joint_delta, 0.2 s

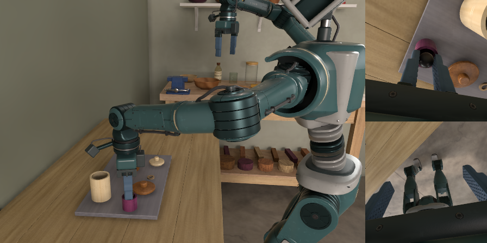R joints 129 27 -96 92 -55 101 -114, 406 -93 1257, 0 0 -100, 0 -100 0, 110. L joints 101 94 -113 99 -92 78 -130, 345 530 943, 0 0 -100, 70 -71 0, 21. Torso joints 447. Base. Camera -178 1020 1372, 55 -77 -31, -81 -58 1

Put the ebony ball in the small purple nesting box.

L498499499499500496500479 B500500500
